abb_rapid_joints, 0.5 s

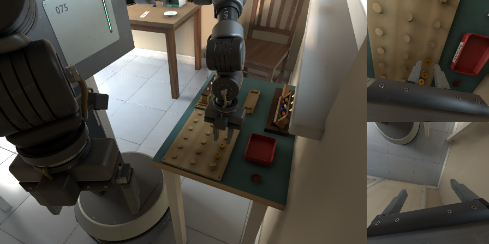R joints 132 46 -126 110 -77 24 -150, 480 -370 272, 0 0 -100, 88 47 0, 110. L joints 94 2 -116 83 -65 8 85, 535 50 50, 0 0 -100, 100 8 0, 31. Torso joints 688. Camera 696 -455 588, -39 64 -66, 88 48 -5
T_ROB_R: MoveAbsJ [131.8,46.4,-126.3,110.4,-76.7,24.4,-150.0], vmax, fine, tool0;
T_ROB_R: g_MoveTo 110.0;
T_ROB_L: MoveAbsJ [94.4,2.5,-116.4,82.9,-64.6,7.7,85.4], vmax, fine, tool0;
T_ROB_L: g_MoveTo 31.3;
Set_torso [688.4];

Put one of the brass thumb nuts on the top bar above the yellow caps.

T_ROB_R: MoveAbsJ [131.8,46.4,-126.3,110.4,-76.7,24.4,-149.9], vmax, fine, tool0;
T_ROB_L: MoveAbsJ [93.8,2.4,-116.6,82.5,-64.1,7.0,85.1], vmax, fine, tool0;
